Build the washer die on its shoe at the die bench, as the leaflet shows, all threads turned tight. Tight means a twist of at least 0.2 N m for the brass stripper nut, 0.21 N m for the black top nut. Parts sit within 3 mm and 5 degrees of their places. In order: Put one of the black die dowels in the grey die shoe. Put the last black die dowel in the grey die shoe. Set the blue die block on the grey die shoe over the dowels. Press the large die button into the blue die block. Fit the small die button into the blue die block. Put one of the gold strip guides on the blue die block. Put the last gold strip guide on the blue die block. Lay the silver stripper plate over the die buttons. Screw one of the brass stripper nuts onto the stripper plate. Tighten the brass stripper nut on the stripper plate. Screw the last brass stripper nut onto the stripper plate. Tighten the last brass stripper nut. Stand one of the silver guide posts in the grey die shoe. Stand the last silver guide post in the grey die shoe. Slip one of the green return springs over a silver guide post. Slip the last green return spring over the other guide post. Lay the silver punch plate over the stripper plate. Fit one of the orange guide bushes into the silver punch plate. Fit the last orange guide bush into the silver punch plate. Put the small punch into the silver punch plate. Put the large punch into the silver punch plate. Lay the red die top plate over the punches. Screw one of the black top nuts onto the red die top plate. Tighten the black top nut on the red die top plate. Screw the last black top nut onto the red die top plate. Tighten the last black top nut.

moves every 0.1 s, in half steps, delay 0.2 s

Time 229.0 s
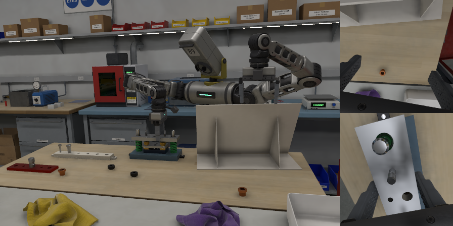C511 R484596583500600500475500403059e447533644 L580547518500600500592500461110e638525545

R500498500500500500508 L491528484500494500460e495516488
R500490500 L482556465500488500460e490528480
R500476500 L471582448500482500460
R500450500 L465596435500478500473
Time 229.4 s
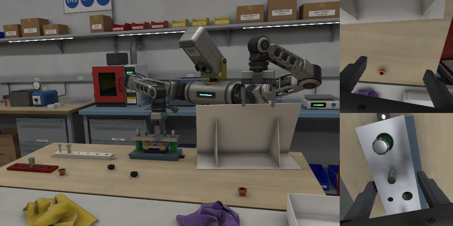C511 R484595583500600500475500403067e447532645 L577553515500600500594500466070e637528543

R497430503 L459600426499476501500
R490430512 L455602422499474501500
R479444527 L454602420499472501500e442520461
R458468552 L454602420499472501500
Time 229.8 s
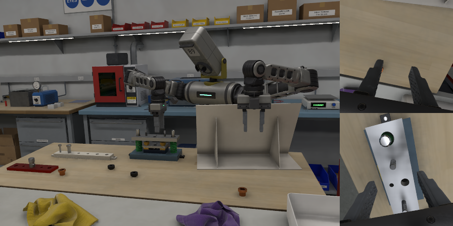C511 R483582584500600500475500403067e448527647 L568575499500600501599500483043e629530537

R439488575 L455604422499474501500
R428498590e471516608 L459598432497476500500
R425500596e478520615 L467590443497480500500
R425500596e486526615 L478568461499488501500
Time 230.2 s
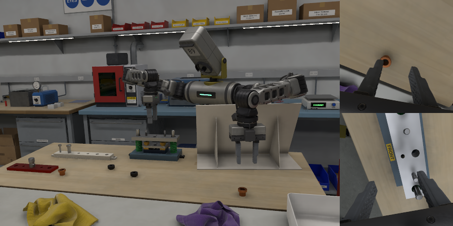C511 R472578599500600499475499403067e443528666 L559598483501600501600499503043e613535530

R423500594e496532612 L488542478499494501500
R423502594e505538606 L495518491
R425502596e514538604
R422500596
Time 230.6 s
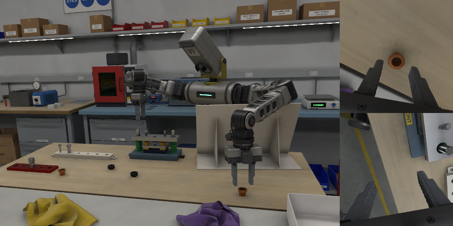C511 R455578621500600499475499403067e442535691 L556608477500600500600500510043e606539527

R423500594
R428500587 L499500499
R436500578
R452500554
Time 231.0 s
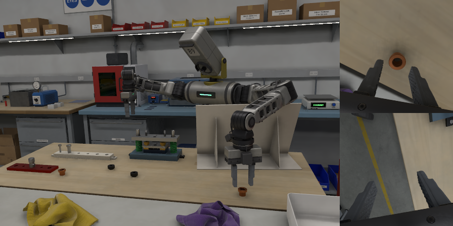C511 R440578642500600499475499403067e448544711 L556609477500600500600500510043e606539527

R472500531
R488500514
hold
hold
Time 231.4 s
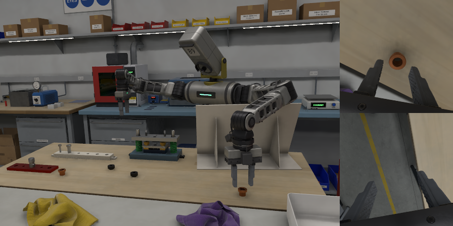C511 R433578651500600499475500403067e451547716 L556609477500600500600500510043e606539527

hold
hold
R500500497
R499500496
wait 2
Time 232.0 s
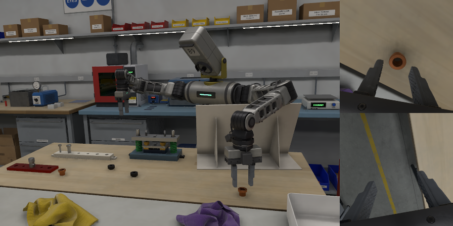C511 R433578650500600500475500403067e451547716 L556609477500600500600500510043e606539527

hold
L500506506
L501516510
L504520507
L504518502
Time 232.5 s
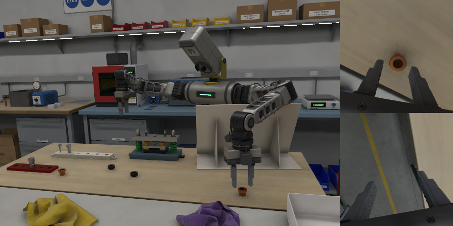C511 R432578650500600500475500403067e451547716 L555610478500600500600500509043e606540527

L504516499
L504512499500498500460
L506506500500498500460
L506504500500500500468
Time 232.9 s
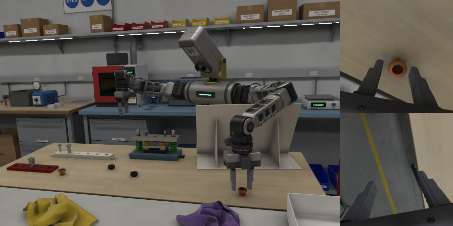C511 R432578650500600500475500403067e451547716 L555613479500600499600500510031e606541527

hold
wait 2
L506500500
L506484500
L506464500
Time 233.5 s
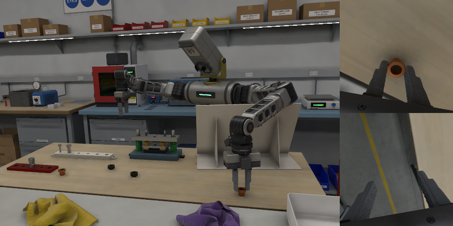C511 R432578650500600500475500403067e451547716 L555613479500600499600500510028e606541527

L504434499
L501404501
R500500500 L499388523
L498386548501502499500e526452520
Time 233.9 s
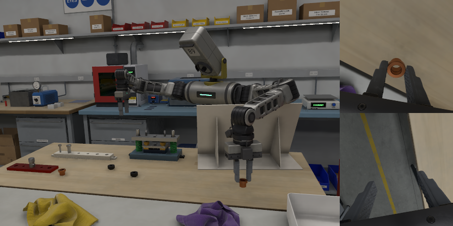C511 R433578650500600500475500403067e451547716 L556599479500600499599500510028e608536528

L496388582501504499500e540454526
L498388610500504500500e551462529
L497388624501506501500e545464529
L497388630503506500500
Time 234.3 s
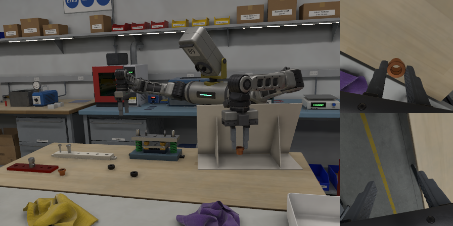C511 R433578650500600500475500403067e451547716 L556574496500600499600500507028e617527533

L497390630501506499500
L495394631501506499500
L497414633503506500500e504456526
L497440630503506500500e503458527
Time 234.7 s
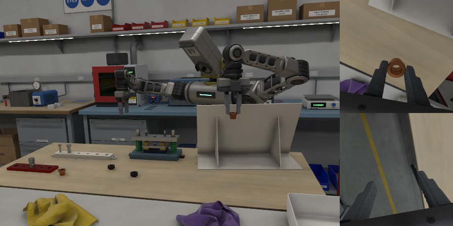C511 R433578650500600500475500403067e451547716 L556550524500600499600500503028e622519539

L497474624501506499500
L495504613503506500500
L496522582503504500500
L498526548503502500500
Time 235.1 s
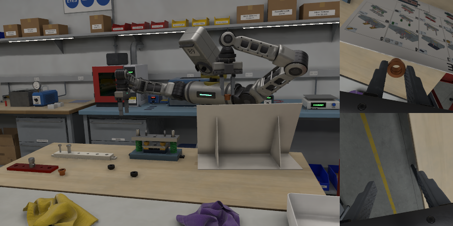C511 R433578650500600500475500403067e451547716 L556543551500600499600500498028e623512543

L499518523
hold
hold
hold
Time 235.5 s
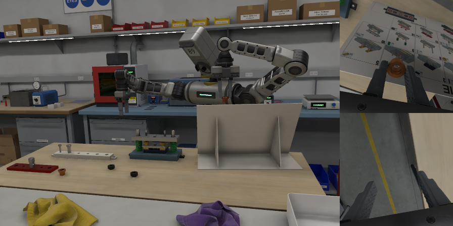C511 R433578650500600500475500403067e451547716 L556546557500600500600500497028e624512544

B499500498
B496500491
B492500480
R500500503 L499500501 B487500470
B483501460
